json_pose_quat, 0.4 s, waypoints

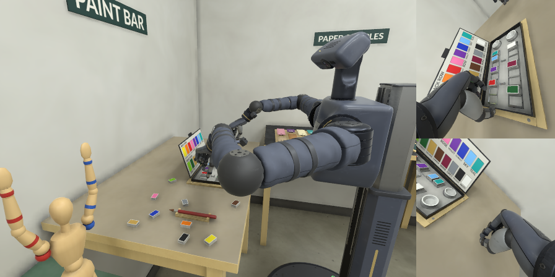R 495 -312 66, 5 2 -100, 97 25 5, 0, tips 14 38 123, 19 49 125, 6 44 68, -10 41 61, -21 40 55. L 517 93 50, 20 7 -98, -60 80 -6, 30, tips 15 -16 124, 15 -78 126, 6 -44 74, -10 -40 66, -21 -39 59. Camera 226 866 433, 33 -90 -28, -94 -34 -1
{"right": {"position": [0.495, -0.312, 0.066], "rotation": [0.015, 0.612, 0.790, 0.022], "gripper": 0.000, "thumb": [0.014, 0.038, 0.123], "index": [0.019, 0.049, 0.125], "middle": [0.006, 0.044, 0.068], "ring": [-0.010, 0.041, 0.061], "little": [-0.021, 0.040, 0.055]}, "left": {"position": [0.517, 0.093, 0.050], "rotation": [0.105, -0.319, 0.942, 0.001], "gripper": 0.030, "thumb": [0.015, -0.016, 0.124], "index": [0.015, -0.078, 0.126], "middle": [0.006, -0.044, 0.074], "ring": [-0.010, -0.040, 0.066], "little": [-0.021, -0.039, 0.059]}}

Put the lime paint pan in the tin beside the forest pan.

{"right": {"position": [0.495, -0.313, 0.067], "rotation": [0.016, 0.616, 0.787, 0.022], "thumb": [0.014, 0.041, 0.122], "index": [0.018, 0.050, 0.125], "little": [-0.021, 0.040, 0.056]}, "left": {"position": [0.570, 0.177, 0.050], "rotation": [0.053, -0.172, 0.983, -0.023], "thumb": [0.014, -0.015, 0.124]}}
